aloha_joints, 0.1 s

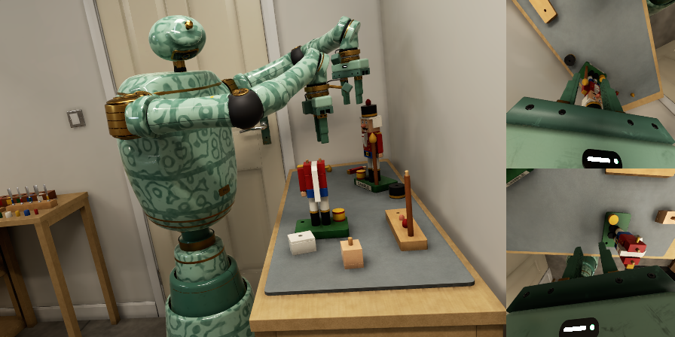R joints 92 -8 -71 72 129 -136 93, 461 93 1056, 0 0 -100, 57 -82 0, 30. L joints 120 45 -98 89 148 -122 -29, 513 266 1138, 0 0 -100, -91 42 0, 38. Torso joints 327. Base. Camera 831 -954 1255, -49 84 -23, 87 47 -15
[2.095, 0.788, -1.710, 1.551, 2.585, -2.132, -0.504, 0.35, 1.605, -0.140, -1.245, 1.249, 2.254, -2.368, 1.621, 0.27, 0.327, 0.000, 0.000, 0.000]

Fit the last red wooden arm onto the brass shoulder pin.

[2.097, 0.789, -1.711, 1.554, 2.586, -2.132, -0.501, 0.35, 1.606, -0.139, -1.246, 1.254, 2.255, -2.368, 1.624, 0.27, 0.327, 0.016, -0.001, 0.115]
